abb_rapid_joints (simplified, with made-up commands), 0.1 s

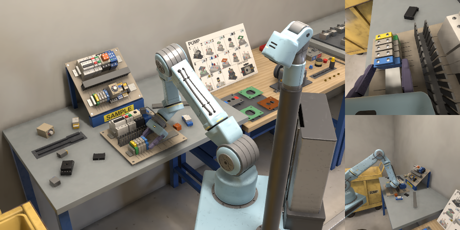R joints 36 49 -20 115 -74 -90 -137, 460 -239 39, 58 62 -53, 73 -69 0, 62. Torso joints 528. Base. Camera 60 1122 1089, 16 -82 -55, -98 -18 -3
MoveAbsJ [36.2,49.0,-19.9,115.1,-74.3,-89.5,-136.8], v10, fine, tool0;
g_MoveTo 61.7;
Set_torso [528.2];
Set_base [0.0,0.0,0.0];

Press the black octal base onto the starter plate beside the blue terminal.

MoveAbsJ [36.3,46.5,-20.7,114.6,-76.3,-89.9,-133.4], v150, fine, tool0;
